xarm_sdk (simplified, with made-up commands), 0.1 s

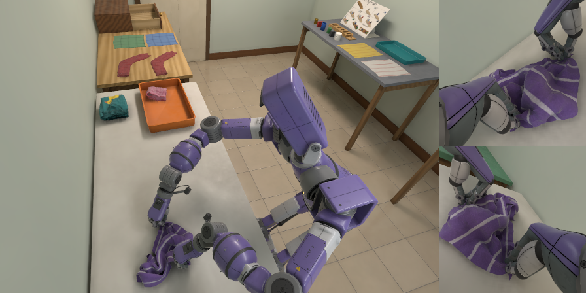R 625 -64 17, 0 0 -100, 70 71 0, 0, tips 15 37 125, 22 48 125, 6 50 125, -13 47 122. L 559 104 15, 0 0 -100, -100 -1 0, 0, tips 13 -35 125, 21 -48 125, 3 -49 124, -12 -47 122. Base. Camera 587 507 1034, -22 -67 -71, -96 27 5
right.set_servo_cartesian([624.8, -64.4, 17.0, 179.8, 0.0, 135.5])
right.set_gripper_position(0)
right.move_thumb(14.7, 36.8, 124.6)
right.move_index(22.1, 48.3, 125.0)
right.move_middle(6.1, 49.6, 124.8)
right.move_ring(-12.7, 46.7, 122.0)
left.set_servo_cartesian([558.6, 103.5, 15.0, -179.9, 0.0, -89.3])
left.set_gripper_position(0)
left.move_thumb(13.3, -35.2, 124.6)
left.move_index(21.3, -47.9, 124.9)
left.move_middle(2.8, -49.1, 124.5)
left.move_ring(-12.2, -47.1, 122.0)
base.move(0.0, 0.0, 0.0)

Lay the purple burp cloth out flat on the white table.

right.set_servo_cartesian([624.8, -64.5, 13.9, 179.9, 0.0, 135.6])
right.move_thumb(19.5, 71.8, 107.1)
right.move_index(18.2, 28.3, 115.0)
right.move_middle(5.3, 40.9, 120.2)
right.move_ring(-12.7, 46.6, 122.0)
left.set_servo_cartesian([558.4, 104.3, 11.0, -180.1, 0.0, -89.3])
left.move_thumb(19.4, -71.6, 106.7)
left.move_index(18.3, -28.2, 114.6)
left.move_middle(4.8, -39.7, 119.7)
left.move_ring(-12.2, -47.9, 121.2)
base.move(0.0, -0.1, 0.0)
